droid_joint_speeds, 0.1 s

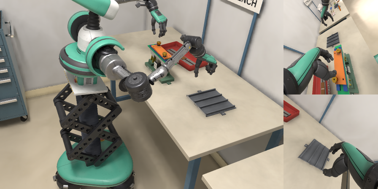R joints 93 88 -64 109 83 -74 22, 491 -410 1074, 1 0 -100, 100 -1 1, 65, tips 15 6 125, 24 86 126, 6 87 125, -10 40 66, -21 39 59. L joints 113 43 -80 105 110 -70 -5, 450 20 1121, 0 0 -100, -33 94 0, 36, tips 15 -21 124, 24 -72 125, 6 -72 125, -9 -41 65, -21 -39 59. Torso joints 231. Base. Camera -279 -1309 1750, 35 73 -58, 91 -41 2

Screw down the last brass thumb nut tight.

[0.00, 0.00, 0.00, -0.01, 0.00, 0.00, 0.00, 0.32, 0.000, 0.000, 0.000, 0.000, 0.000, 0.000, 0.000, 0.000, 0.000, 0.000, 0.000, 0.000, 0.000, 0.000, 0.000, 0.10, 0.49, 0.00, 0.35, -0.27, -0.04, 0.58, 0.64, 0.000, 0.000, 0.000, 0.000, 0.000, 0.000, 0.000, 0.000, 0.000, 0.000, 0.000, 0.000, 0.000, 0.000, 0.000, 0.000, 0.000, 0.000, 0.00]
